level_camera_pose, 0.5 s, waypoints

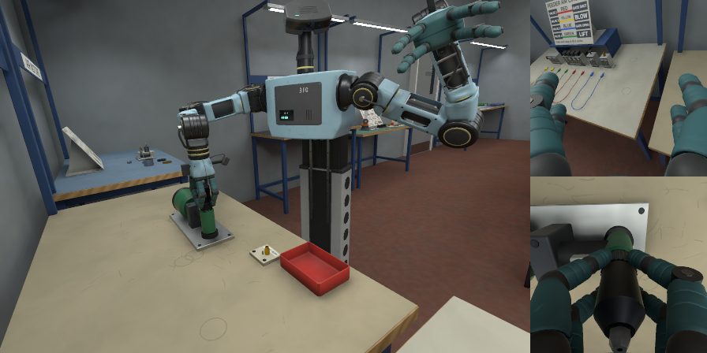R -197 274 724, 0 100 0, 55 0 -84, 13, tips 19 -14 130, 19 16 131, -19 12 130, -19 -11 130. L 307 -83 487, -40 34 -85, -81 30 51, 112, tips 19 66 131, 19 -66 131, -19 -66 131, -19 66 131. Base. Camera 399, -2 27 96, 100 6 0
R451568431500600500555500416013t500500500i500500500m500500500r500500500 L577479372460534415419530551112t500500500i500500500m500500500r500500500 B500500500

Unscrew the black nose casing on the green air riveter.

R451568432500600500596500528000t499509496i500480491m500485493r500514493 L577479372459534415419530551112
